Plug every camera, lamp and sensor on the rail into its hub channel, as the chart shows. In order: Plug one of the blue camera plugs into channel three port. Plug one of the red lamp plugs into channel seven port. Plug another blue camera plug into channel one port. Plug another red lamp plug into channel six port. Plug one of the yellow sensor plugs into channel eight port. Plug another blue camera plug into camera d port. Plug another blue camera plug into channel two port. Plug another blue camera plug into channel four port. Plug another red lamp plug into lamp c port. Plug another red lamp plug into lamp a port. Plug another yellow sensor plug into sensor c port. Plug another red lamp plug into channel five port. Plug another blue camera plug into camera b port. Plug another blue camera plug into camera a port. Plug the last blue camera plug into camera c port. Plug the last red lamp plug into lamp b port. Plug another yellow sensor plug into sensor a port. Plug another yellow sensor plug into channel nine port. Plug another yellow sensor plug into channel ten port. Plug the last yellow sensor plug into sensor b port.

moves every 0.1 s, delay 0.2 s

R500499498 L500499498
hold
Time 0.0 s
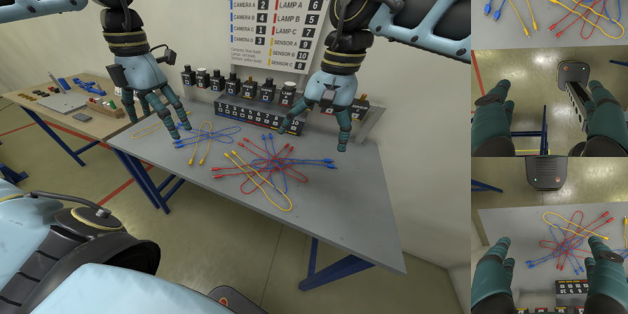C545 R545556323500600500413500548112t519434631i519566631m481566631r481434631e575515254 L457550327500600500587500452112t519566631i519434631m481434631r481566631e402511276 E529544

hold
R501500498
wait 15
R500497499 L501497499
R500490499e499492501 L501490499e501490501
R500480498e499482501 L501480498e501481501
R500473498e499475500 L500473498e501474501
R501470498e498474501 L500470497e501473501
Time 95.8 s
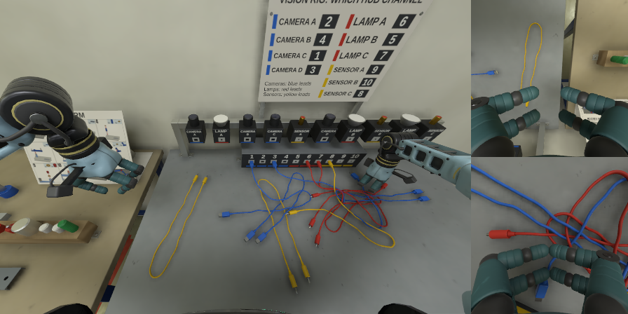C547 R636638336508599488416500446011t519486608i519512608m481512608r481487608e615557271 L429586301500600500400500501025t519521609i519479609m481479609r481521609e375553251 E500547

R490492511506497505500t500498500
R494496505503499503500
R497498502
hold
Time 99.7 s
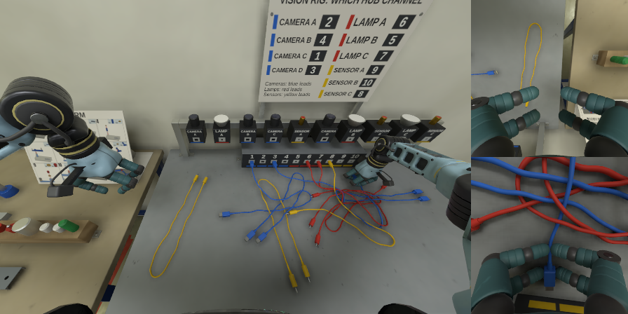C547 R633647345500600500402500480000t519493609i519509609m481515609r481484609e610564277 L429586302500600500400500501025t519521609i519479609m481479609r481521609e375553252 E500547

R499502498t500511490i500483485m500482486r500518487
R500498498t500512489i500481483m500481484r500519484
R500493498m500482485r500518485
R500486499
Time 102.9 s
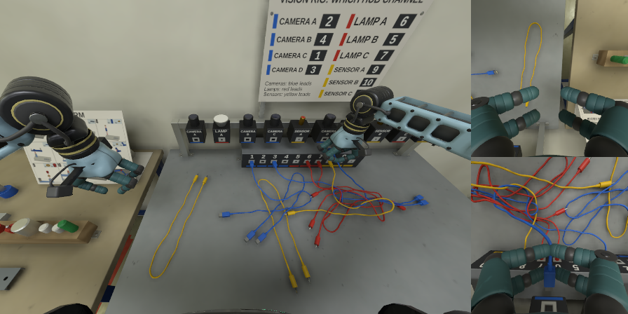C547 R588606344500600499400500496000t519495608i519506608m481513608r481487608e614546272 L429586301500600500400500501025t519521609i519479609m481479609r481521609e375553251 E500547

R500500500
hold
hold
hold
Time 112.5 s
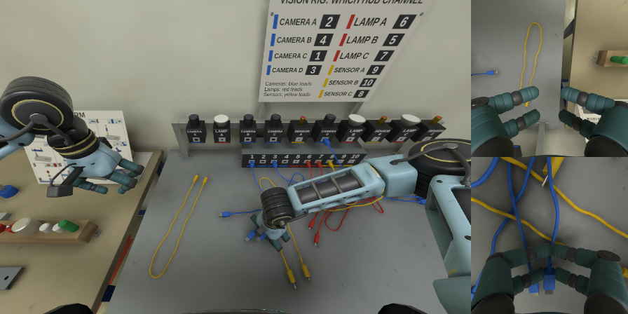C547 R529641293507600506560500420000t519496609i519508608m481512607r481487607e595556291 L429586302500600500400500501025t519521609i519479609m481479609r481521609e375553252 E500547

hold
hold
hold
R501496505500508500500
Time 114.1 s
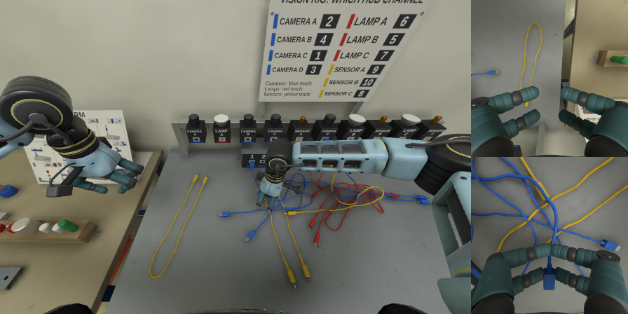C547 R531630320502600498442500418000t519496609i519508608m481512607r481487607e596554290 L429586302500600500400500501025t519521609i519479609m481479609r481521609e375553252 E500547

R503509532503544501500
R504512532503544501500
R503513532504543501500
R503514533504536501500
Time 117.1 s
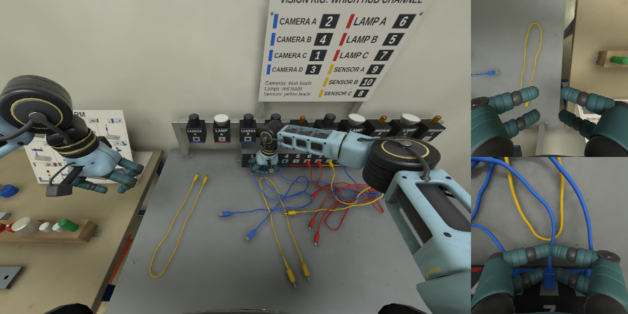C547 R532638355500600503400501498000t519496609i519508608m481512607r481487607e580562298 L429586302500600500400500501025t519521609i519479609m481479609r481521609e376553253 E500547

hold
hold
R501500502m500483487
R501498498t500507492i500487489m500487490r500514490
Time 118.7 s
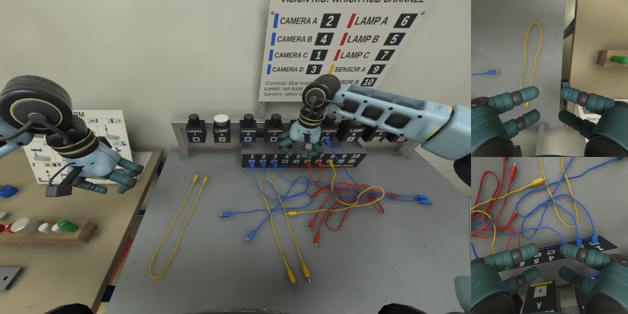C547 R559598340501600503405500531025t519479609i519521609m481520609r481479609e608544279 L429586301500600500400500501025t519521609i519479609m481479609r481521609e375553251 E500547

R576500475498527500500
R575500475499528500500
R575500474499528500500
R575500474499528500500
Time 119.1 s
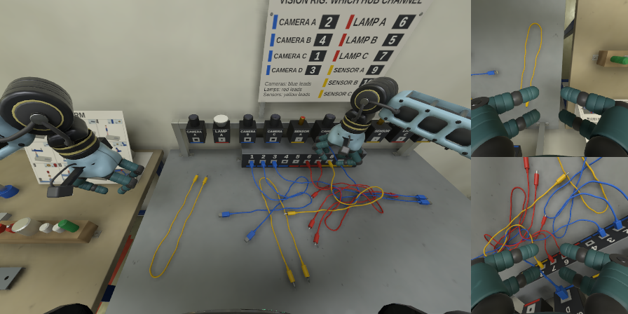C547 R585597332501600502420499560025t519479609i519521609m481520609r481479609e620547263 L429586302500600500400500501025t519521609i519479609m481479609r481521609e375553251 E500547

R576500474499527499500
R576500474499527499500
R575499474499527499500
R574499475499527500500
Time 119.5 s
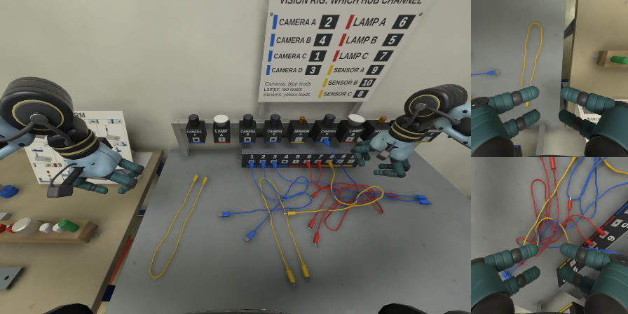C547 R611597323500600501444499583025t519479609i519521609m481520609r481479609e626551248 L429586302500600500400500501025t519521609i519479609m481479609r481521609e375553252 E500547

R570500476499526500500
R564500478499523499500
R549500482499518499500
R533500487500512499500
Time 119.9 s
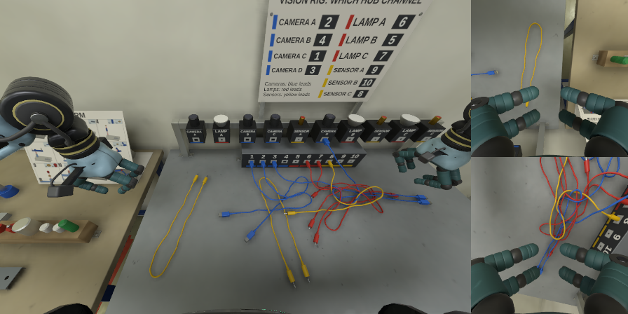C547 R636597315499600500473500596025t519479609i519521609m481520609r481479609e627553240 L429586302500600500400500501025t519521609i519479609m481479609r481521609e375553252 E500547

R517499493500507499500
R507499497
hold
hold
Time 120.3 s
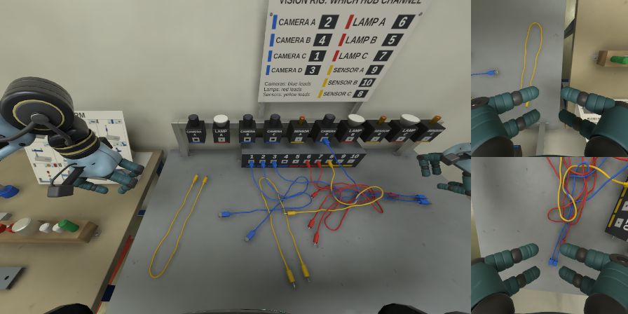C547 R645597312499600500484500599025t519479609i519521609m481520609r481479609e627554238 L429586302500600500400500501025t519521609i519479609m481479609r481521609e375553252 E500547

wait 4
R498499499
hold
hold
hold
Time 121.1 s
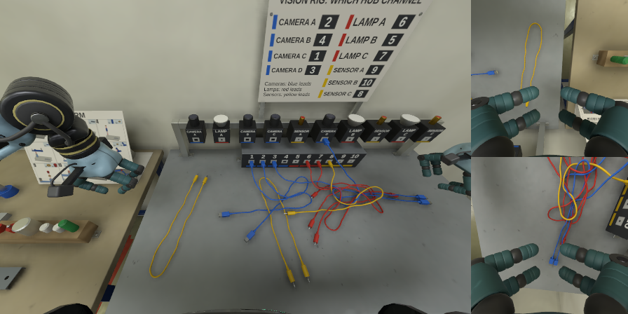C547 R645597312500600500484500599025t519479609i519521609m481520609r481479609e627554238 L429586302500600500400500501025t519521609i519479609m481479609r481521609e375553252 E500547

B500499500
B502492500
B506480500
B511466500
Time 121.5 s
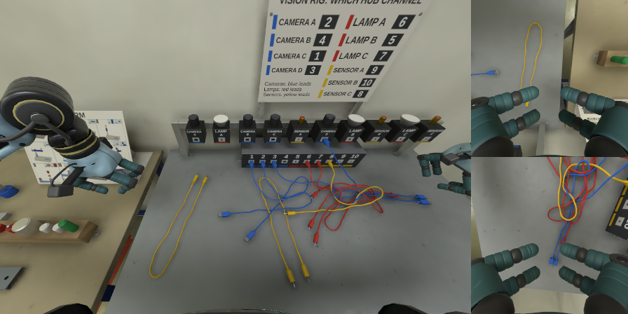C547 R645597312500600500484500599025t519479609i519521609m481520609r481479609e629554239 L429586302500600500400500501025t519521609i519479609m481479609r481521609e376553252 E500547

B514456500
B515451500
B515452500
B513457500
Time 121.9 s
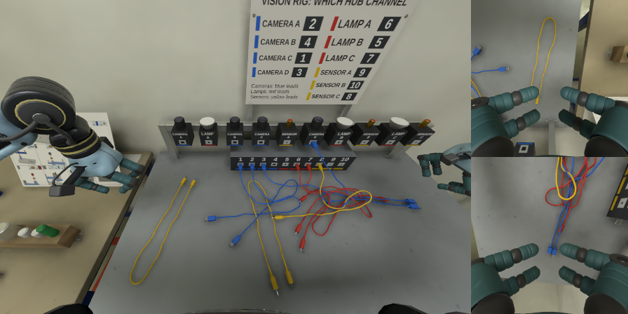C547 R645598312500600500484500599025t519479609i519521609m481520609r481479609e627554238 L429586302500600500400500501025t519521609i519479609m481479609r481521609e375553252 E500547

B510467500
B506480500
hold
R496497498
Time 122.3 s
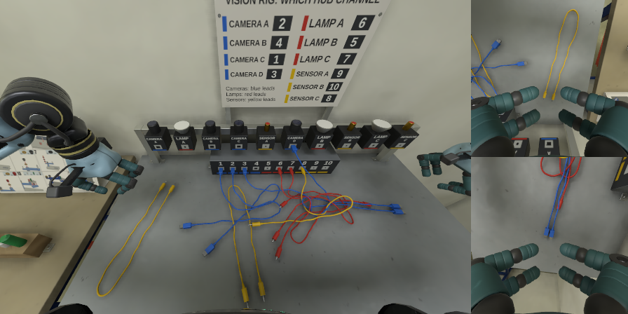C547 R644598312500600500484500599025t519479609i519521609m481520609r481479609e626554238 L428586301500600500400500501025t519521609i519479609m481479609r481521609e373553251 E500547

hold
hold
hold
hold
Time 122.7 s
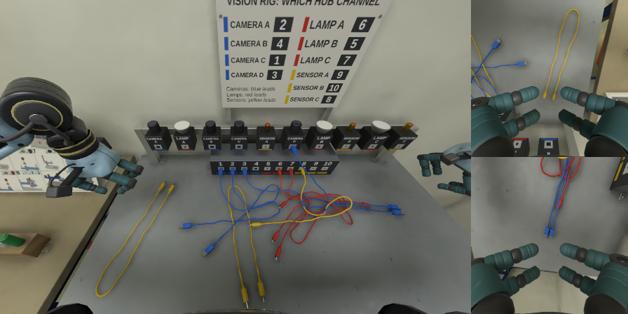C547 R645597312500600500484500599025t519479609i519521609m481520609r481479609e628554239 L429586302500600500400500501025t519521609i519479609m481479609r481521609e376553252 E500547

hold
hold
hold
hold
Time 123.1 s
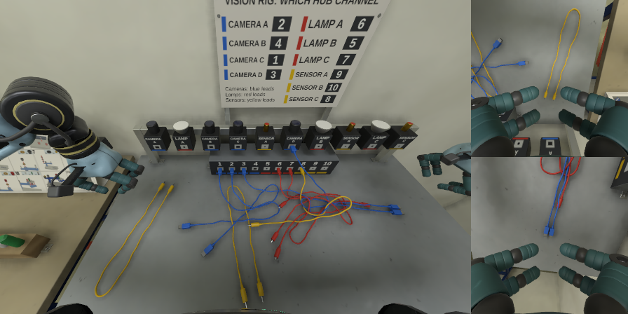C547 R645597312500600500484500599025t519479609i519521609m481520609r481479609e627554238 L429586302500600500400500501025t519521609i519479609m481479609r481521609e375553252 E500547

hold
R499513500500501500500
R498528501500502500500
R497548502500503500500
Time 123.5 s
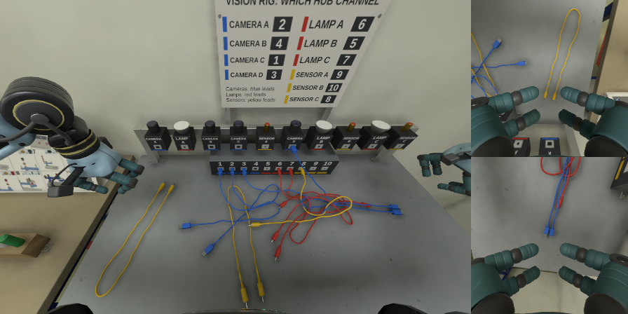C547 R645599312500600500484500599025t519479609i519521609m481520609r481479609e627554238 L429586302500600500400500501025t519521609i519479609m481479609r481521609e375553252 E500547

R496562504500503500500
R495568504501504500500
R495564504501504500500
R497548502
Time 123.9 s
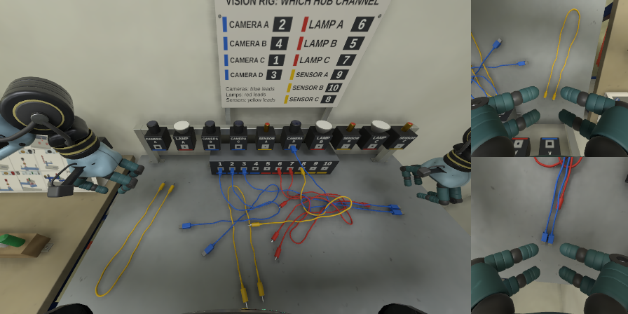C547 R644619314500600499488501599025t519479609i519520609m481520609r481479609e627555240 L429586302500600500400500501025t519521609i519479609m481479609r481521609e375553252 E500547

R498532500501502500500
R498516499
R499507499
hold
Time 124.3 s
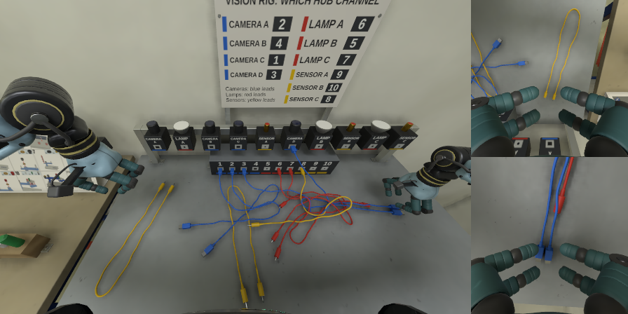C547 R643633314500600499491501600025t519479609i519520609m481520609r481479609e627557243 L429586302500600500400500501025t519521609i519479609m481479609r481521609e375553252 E500547

hold
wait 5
Re499503501
Re499503501
R499500499e499503501
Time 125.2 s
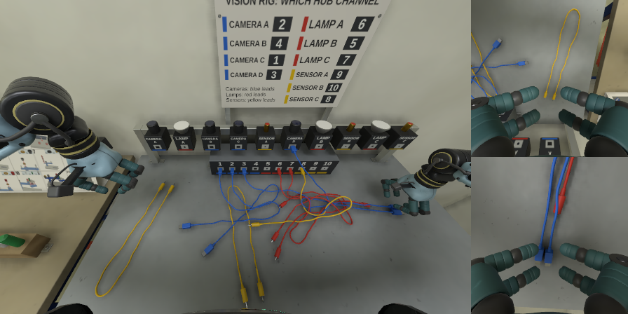C547 R643633315500600500491500600025t519479609i519520609m481520609r481479609e627557243 L429586302500600500400500501025t519521609i519479609m481479609r481521609e375553252 E500547

Re499501501
Re499501501
Re499501501
Re499501501
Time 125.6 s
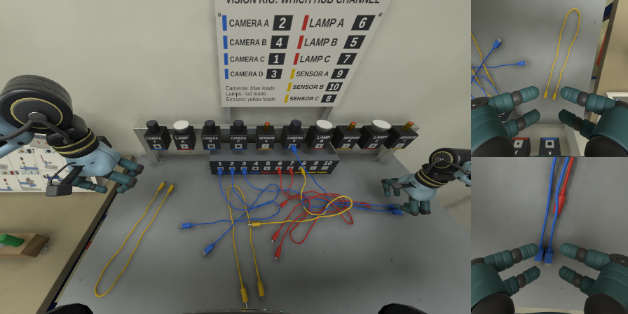C547 R643633315500600500491500600025t519479609i519520609m481520609r481479609e627557243 L429586302500600500400500501025t519521609i519479609m481479609r481521609e375553252 E500547

Re499501501
Re499501501
Re499502501
Re499502501
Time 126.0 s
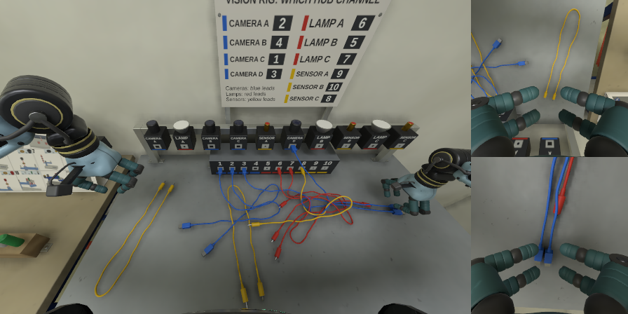C547 R643633315500600500491500600025t519479609i519520609m481520609r481479609e627557243 L429586302500600500400500501025t519521609i519479609m481479609r481521609e375553252 E500547

R499499499e499502501
Re499502501
hold
hold
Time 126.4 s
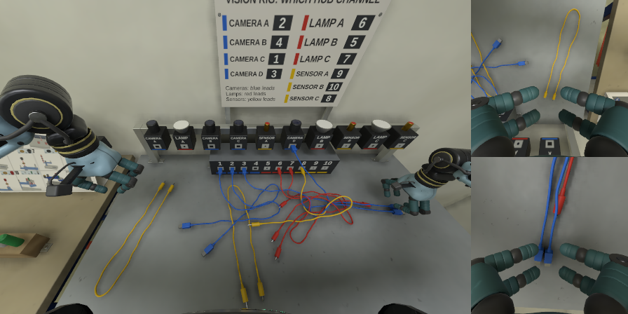C547 R643633315500600500491500600025t519479609i519520609m481520609r481479609e627558242 L429586302500600500400500501025t519521609i519479609m481479609r481521609e375553252 E500547

hold
R499500500
R496503501500502500500
R493507504500503500500
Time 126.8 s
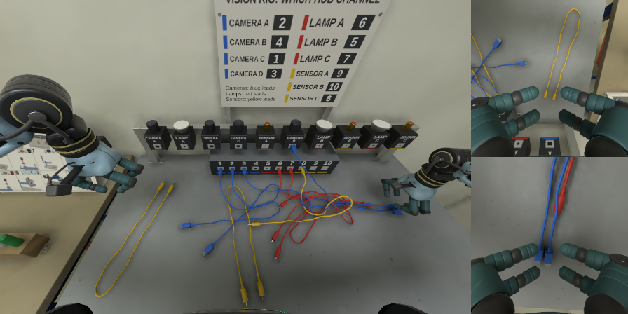C547 R643633315500600500491500600025t519479609i519520609m481520609r481479609e627558243 L429585302500600500400500501025t519521609i519479609m481479609r481521609e375553252 E500547

R489512507500505500500
R487515509501506499500
R489513507501505499500e495528505 Le500498500
R492510504501504499500e485576494
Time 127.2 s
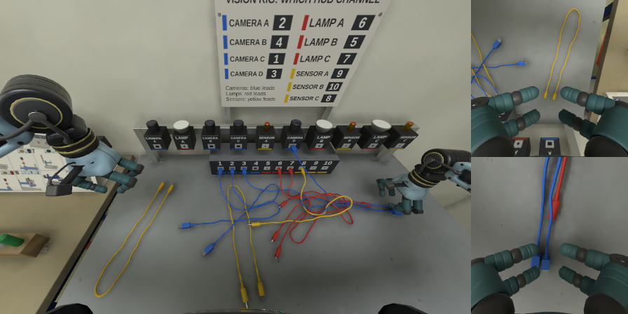C547 R640637317500600500496500600025t519479609i519520609m481520609r481479609e626560245 L429586302500600500400500501025t519521609i519479609m481479609r481521609e375553252 E500547

R495512500e452633499 Le500504501
R502513494e453616496
R516521477499512500500
R528535458
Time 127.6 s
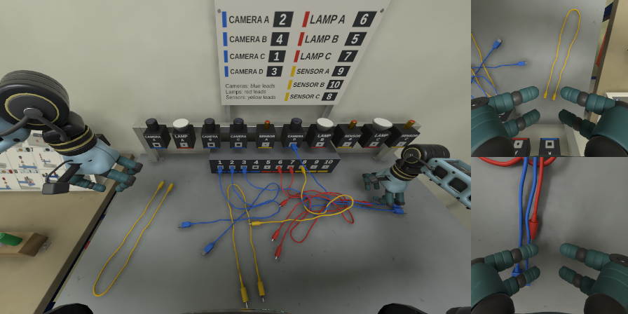C547 R631636328501600504486497599025t519479609i519520609m481520609r481479609e621577250 L429585302500600500400500501025t519521609i519479609m481479609r481521609e375552252 E500547

R521529460
R509510480
R507502490
R511500495
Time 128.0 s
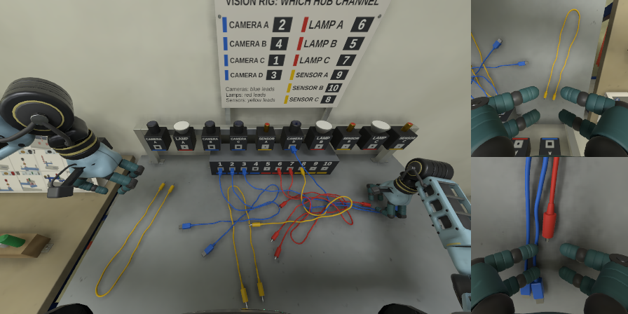C547 R638646317499600501501499600025t519479609i519520609m481521609r481480609e613595244 L429586302500600500400500501025t519521609i519479609m481479609r481521609e375552252 E500547

R514500499
R515500500
R511502500
R505504500
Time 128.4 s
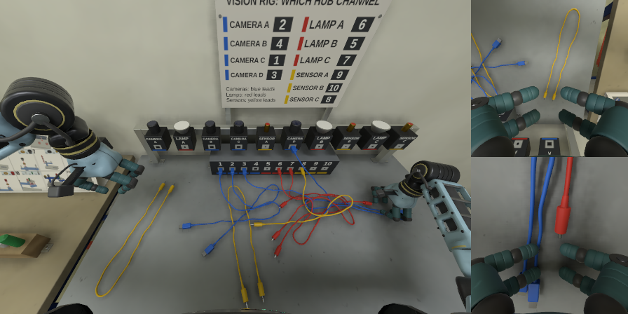C547 R643647316500600500500500600025t519479609i519520609m481521609r481480609e615593244 L429586302500600500400500501025t519521609i519479609m481479609r481521609e375552252 E500547

R501504500
Rr500498502
hold
hold
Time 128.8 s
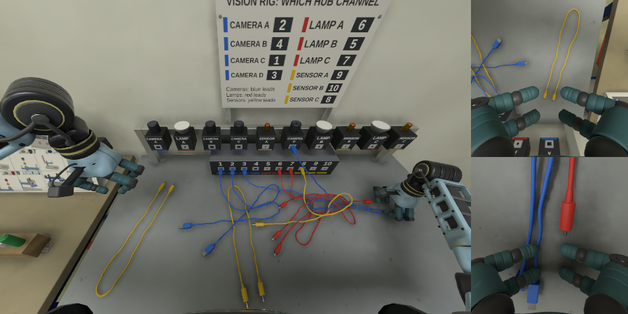C547 R645647316500600500500500600025t519479609i519520609m481521609r481480608e615593246 L429586302500600500400500501025t519521609i519479609m481479609r481521609e375552252 E500547

R501501500r500498503
R501500500
R501499502500497500500
R500500504500495500500r500498503
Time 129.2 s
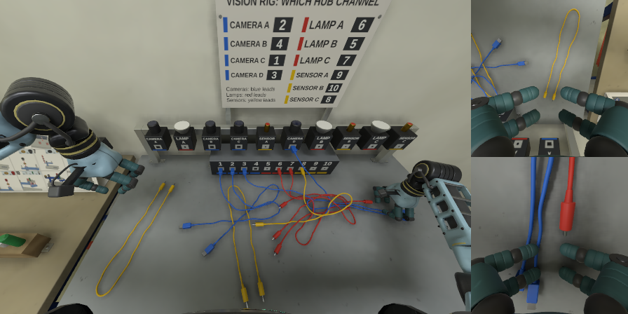C547 R645647316501600500500500600025t519479609i519520609m481521609r481480608e615593246 L429586302500600500400500501025t519521609i519479609m481479609r481521609e375552252 E500547

R500500508501491500500
R500501511501489501500
R500501512500488501500
R500501512500488501500
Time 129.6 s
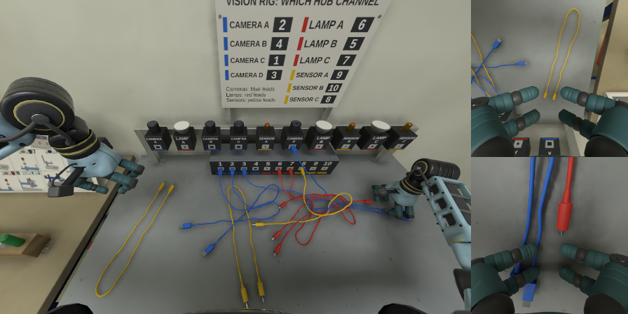C547 R645646318501600500492500600025t519479609i519520609m481521609r481478610e615592248 L429586302500600500400500501025t519521609i519479609m481479609r481521609e375552252 E500547

R500501509501490500500
R500501506501493500500r500501501
R500496503r500501500
R500489501r500502500
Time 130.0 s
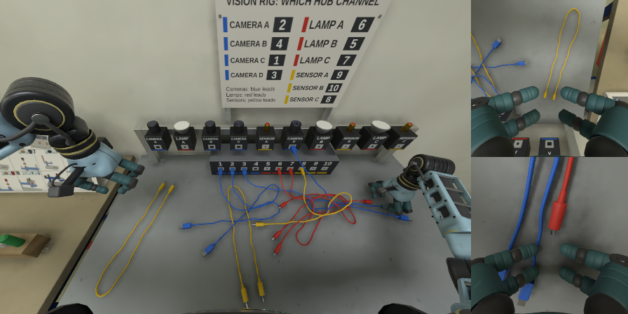C547 R645646322500600500480500598025t519479609i519520609m481521609r481478610e614591252 L429586302500600500400500501025t519521609i519479609m481479609r481521609e375552252 E500547

R503480497
R506474494r500501499
R509473491
R511476489
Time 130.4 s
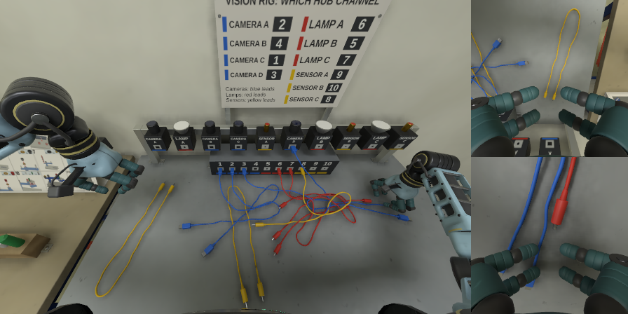C547 R646641321500600500478500598025t519479609i519520609m481521609r481479610e615589250 L429586302500600500400500501025t519521609i519479609m481479609r481521609e375552251 E500547

R510483490
R507489493
hold
R501497498
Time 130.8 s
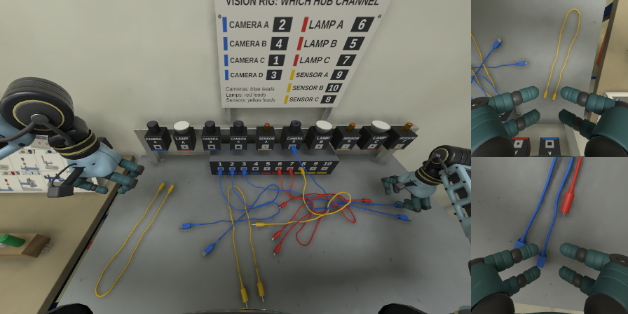C547 R649634318500600500478500598025t519479609i519520609m481521609r481480609e618586249 L429586302500600500400500501025t519521609i519479609m481479609r481521609e375552252 E500547

hold
hold
hold
R503509496500505500500
R505520495500510500500
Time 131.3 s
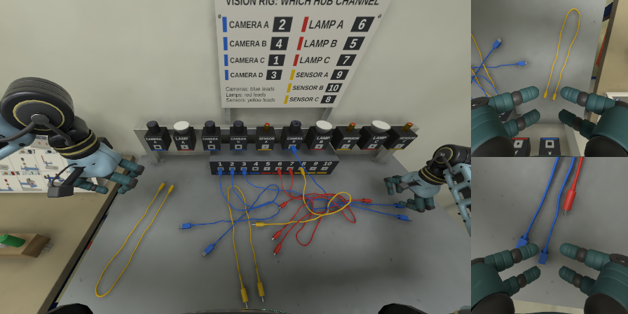C547 R650634318500600500478500598025t519479609i519520609m481521609r481480609e618586248 L429586302500600500400500501025t519521609i519479609m481479609r481521609e375552252 E500547

R506530494500512500500
R506532495500511500500
R503527497
R501518498
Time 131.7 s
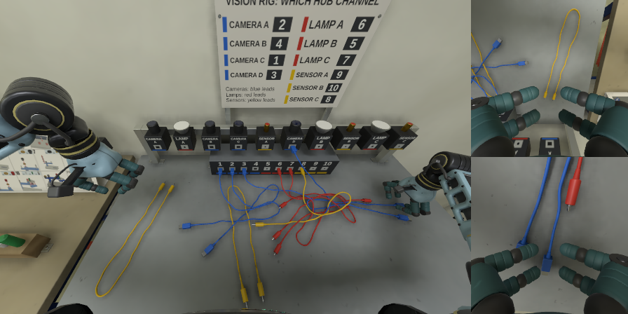C547 R652643317500600500491500600025t519479609i519520609m481521609r481480609e617588249 L429586302500600500400500501025t519521609i519479609m481479609r481521609e375552252 E500547

R500509499
R499504499
hold
hold
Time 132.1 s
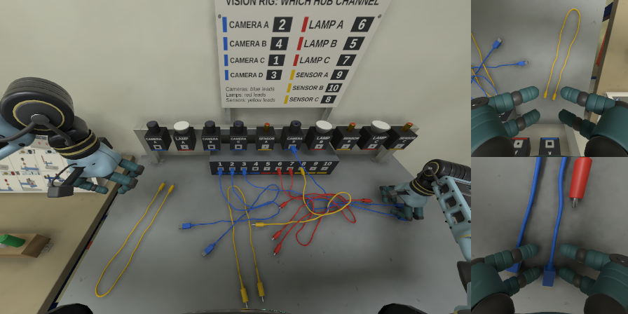C547 R652647317500600500493500600025t519479609i519520609m481520609r481480609e616590249 L429586302500600500400500501025t519521609i519479609m481479609r481521609e375552252 E500547

Rt500505500i500495500m500495500r500505500
hold
Rt500505500
Rt500505500i500496500m500496500r500504500
Rt500504501i500496501m500496501r500504501
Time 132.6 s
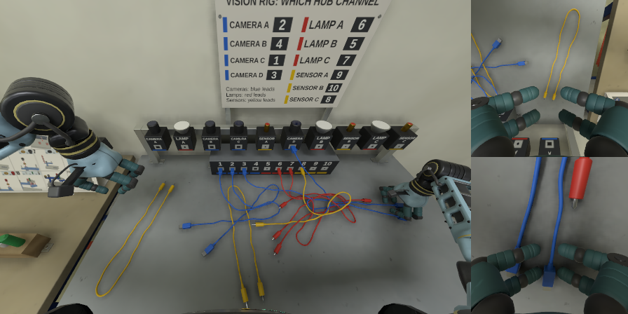C547 R652647317500600500493500600017t519484609i519516609m481516608r481484609e616590249 L429586302500600500400500501025t519521609i519479609m481479609r481521609e375552252 E500547

Rt500504501i500496501m500501501r500499501
Rt500505500i500496500
Rt500505500i500495500
Rt500505500i500495500
